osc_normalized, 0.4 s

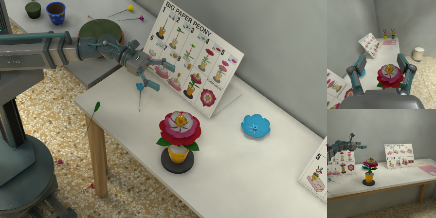R 661 372 380, 98 21 -4, 21 -98 -8, 80. Base. Camera 1472 -482 1710, -43 45 -79, 70 71 3

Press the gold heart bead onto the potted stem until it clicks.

done
